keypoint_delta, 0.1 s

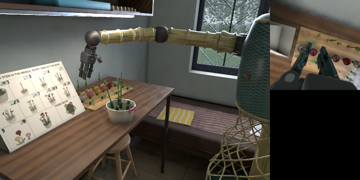R -297 331 1164, -27 95 13, 48 2 88, 30. Camera 493, 1 34 94, 100 -2 0

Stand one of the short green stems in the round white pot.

R464511522496498507496497507
